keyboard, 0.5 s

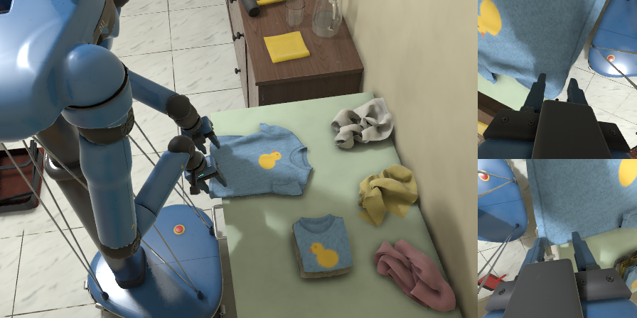R -137 1327 858, 34 94 5, 92 -34 17, 50. L -157 1326 1011, 34 94 4, -92 34 -17, 40. Base. Camera 2172, -4 81 58, 100 5 0

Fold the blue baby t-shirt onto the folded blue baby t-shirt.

R> d7 r37 w9 k5 q14 x1 L> a2 r35 w1 k5 q14
